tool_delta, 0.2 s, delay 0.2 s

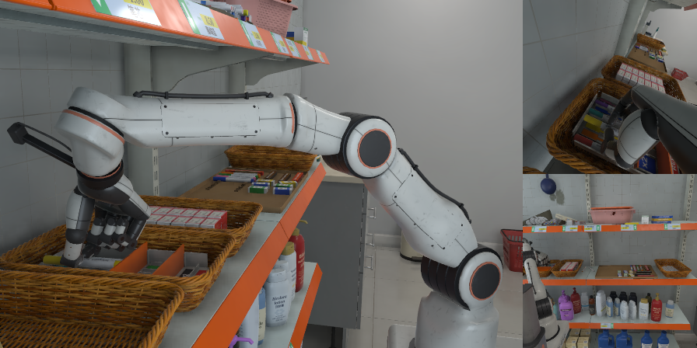R -295 317 815, -31 95 -2, 17 8 98, 0, tips 24 52 154, 26 81 157, 9 64 89, -14 61 80, -31 59 73. Base. Camera 357, 0 19 98, 100 -1 0

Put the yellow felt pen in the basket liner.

R499501511t501503498i501496498m500500500r500500500l501500500
